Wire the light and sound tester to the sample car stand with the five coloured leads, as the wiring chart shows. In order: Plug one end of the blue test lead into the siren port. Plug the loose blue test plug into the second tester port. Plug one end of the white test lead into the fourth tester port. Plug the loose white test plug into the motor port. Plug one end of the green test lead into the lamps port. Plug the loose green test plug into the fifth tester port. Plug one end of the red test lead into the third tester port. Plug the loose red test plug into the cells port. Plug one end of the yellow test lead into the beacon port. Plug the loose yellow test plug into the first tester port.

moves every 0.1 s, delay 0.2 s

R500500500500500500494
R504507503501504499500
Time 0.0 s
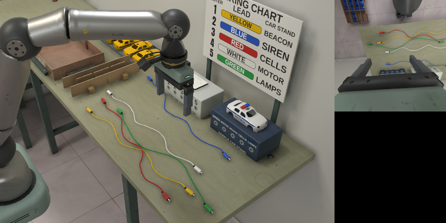C538 R503653456500600500440500580110e413599448

R510518507502510498491
R515527510503514498500
R516528511504517497494
R516528510504518496500
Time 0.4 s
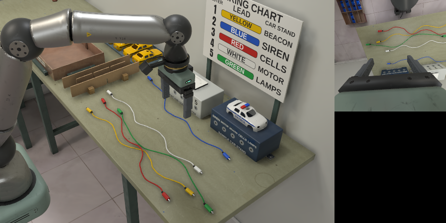C538 R506659458502600502448499586097e414600448

R515527510504517496493
R515527510503517496500
R516525509503518495494
R515524509503518495500
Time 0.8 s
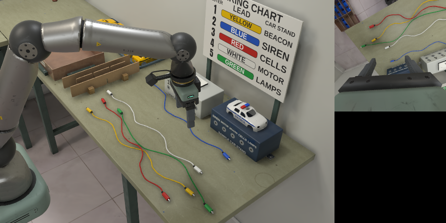C538 R513671462508599506473496596084e418602450

R515525509502518495493
R514525509501517495500
R514523508501517495494
R514524508502518495500
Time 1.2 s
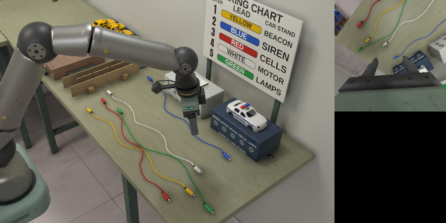C538 R520682467517598506500494600071e422604453

R515525508501518495493
R515524508500517495500
R516524509500517495494
R517523509500518494500
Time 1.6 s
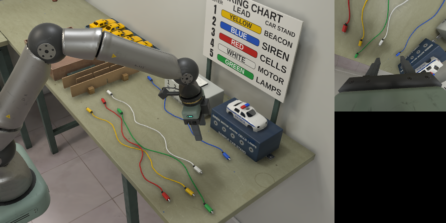C538 R526693470525597502526492596058e426607457

R519523510500518494493
R520522511499518495500
R521522512499518495494
R521521512499516495500
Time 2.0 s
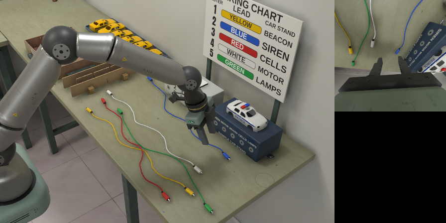C538 R534703474532594494550488586045e431613466

R521519511498514496500
R515514509499510497500
R508507505
R503501500
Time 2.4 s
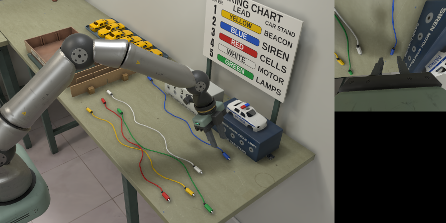C538 R543712479535592484568487572039e438624477

R500501500
hold
R500500500
R500500500500500500495
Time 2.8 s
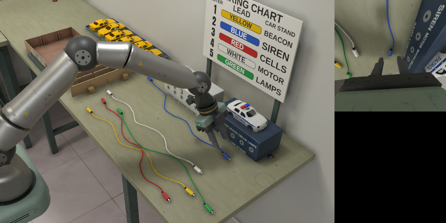C538 R544713480536592483569486571039e440626478

R502506499
R505514498499500500495
R508520497
R509522496
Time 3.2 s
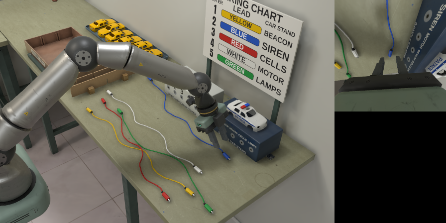C538 R545715480536592483569486571029e440627478

R508520496
R506517497500499500500
R504510499
R503506499500500500497
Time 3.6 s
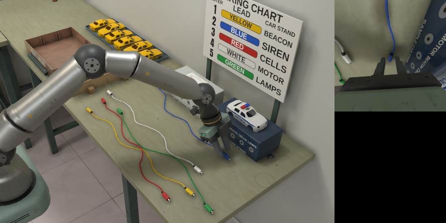C538 R549724478536592483569487571029e445633479

R502503499
hold
hold
R500500500500500500474
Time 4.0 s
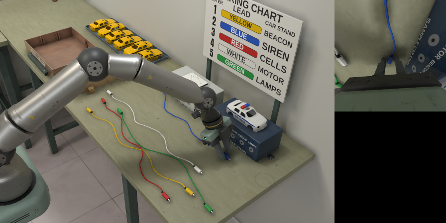C538 R550726478536592483569487571026e447635479

hold
hold
hold
hold
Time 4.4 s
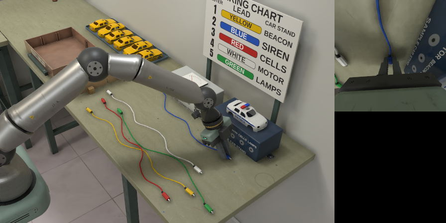C538 R550726478536592483569487571012e447635479

hold
R499490501500495500500
R497479502499490500500
R497474502499486501500
R498477504499484502500
R497479503499483501500
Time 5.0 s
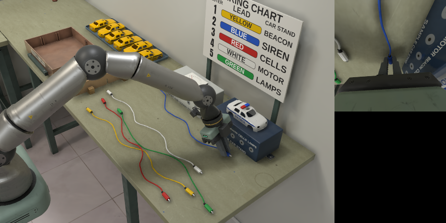C538 R549722478537592485563487576012e445632477

R495480506499482501500
R494482508498482501500
R492485510498482501500
R490488513499483501500
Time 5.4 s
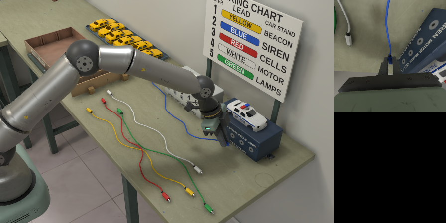C538 R548712480538592493542489590012e442625471

R489491515499483501500
R488495516498482500500
R488498516498482500500
R488500516499483500500
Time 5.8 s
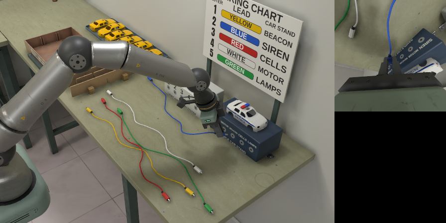C538 R544707485538593501516492598012e439620467

R488501516499483500500
R488502517498482500500
R489503518498482500500
R490506517499483500500
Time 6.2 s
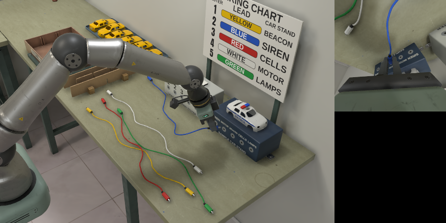C538 R538706492537592509489495599012e436617464

R493509517499483500500
R497514516498482500500
R501517515498482499500
R504519511499484499500
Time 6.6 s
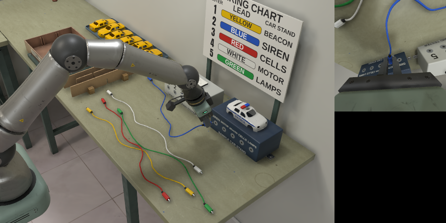C538 R534709500534593516463497593012e437617462

R506518507500487499500
R505512504500493500500
R502505502500498500500
hold
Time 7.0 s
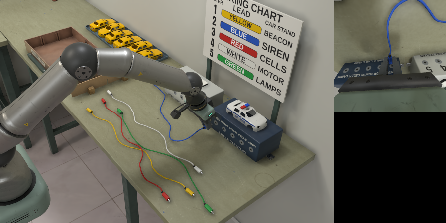C538 R535717505530593522442500581012e443623460

hold
hold
R504500504
R508500508
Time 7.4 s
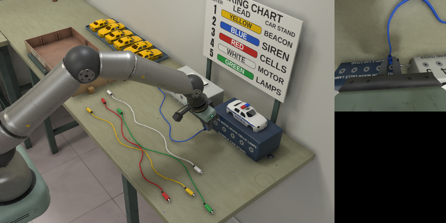C538 R536718506530593522440500580012e444624460

R509500508
R508499506
R507500505
R508500505
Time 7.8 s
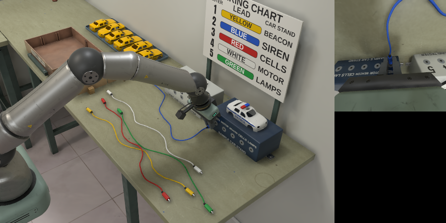C538 R539718508530593522440500580012e446626461

R508500505500500499500
R507500505
R506500504
R504500502
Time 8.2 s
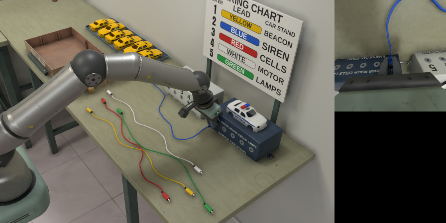C538 R541718510529593522440500580012e447629463

R502500501
R500500499
R499500499
hold
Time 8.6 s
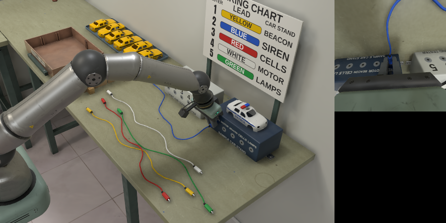C538 R541718510529593522440500580012e447629463

hold
R499500499500500500512
hold
hold
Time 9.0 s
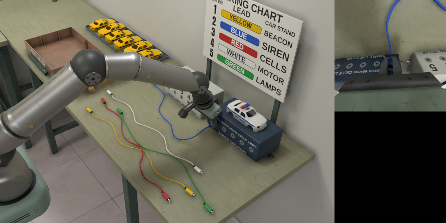C538 R541718510530593522440500580012e447628463

hold
R497492499500498500500
R492479497500496500500
R483472504500492500500
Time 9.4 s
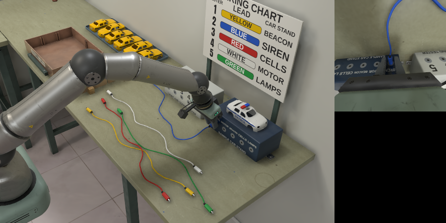C538 R540718509530593522440500580024e447628462

R473477518500487500500
R466486530500484501500
R465495537500483501500
R466500540500483500503
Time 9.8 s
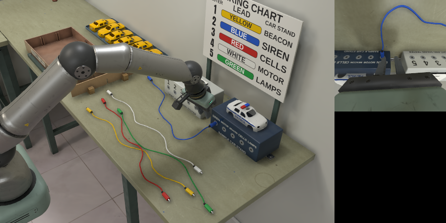C538 R531708514527593527428500570024e442621460

R467502540500483500500
R467501539500483500503
R467502538500482500500e500502506
R468502537500482500503
